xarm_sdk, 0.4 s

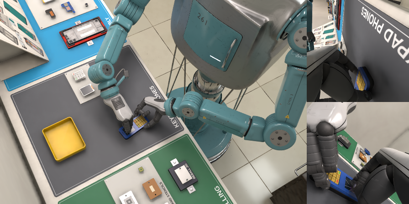R 464 -21 23, 10 36 -93, 25 89 37, 0, tips 21 44 80, 17 47 124, 6 44 74. L 406 -15 15, 64 -8 -77, 10 99 -2, 24, tips 15 -19 124, 14 -74 125, 6 -44 70. Base. Camera 773 331 1145, -35 -29 -89, -71 70 5
right.set_servo_cartesian([463.6, -20.9, 23.4, 158.1, -0.1, 164.2])
right.set_gripper_position(0)
right.move_thumb(21.2, 44.2, 80.3)
right.move_index(17.3, 46.8, 124.2)
right.move_middle(6.0, 43.6, 74.5)
left.set_servo_cartesian([406.4, -15.3, 15.2, -178.6, 40.0, 175.1])
left.set_gripper_position(216)
left.move_thumb(14.6, -19.3, 124.1)
left.move_index(13.9, -73.8, 125.0)
left.move_middle(6.3, -43.6, 69.8)
base.move(0.0, 0.0, 0.0)

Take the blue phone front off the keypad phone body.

right.set_servo_cartesian([462.5, -22.6, 3.0, 159.7, -0.2, 164.2])
right.move_thumb(21.9, 44.2, 80.5)
right.move_index(16.5, 49.2, 124.9)
right.move_middle(6.0, 43.4, 74.6)
left.set_servo_cartesian([410.2, -14.1, 14.4, -178.4, 39.9, 175.2])
left.set_gripper_position(82)
left.move_thumb(19.6, -65.6, 105.1)
left.move_index(22.9, -28.6, 104.1)
left.move_middle(6.3, -43.7, 63.6)
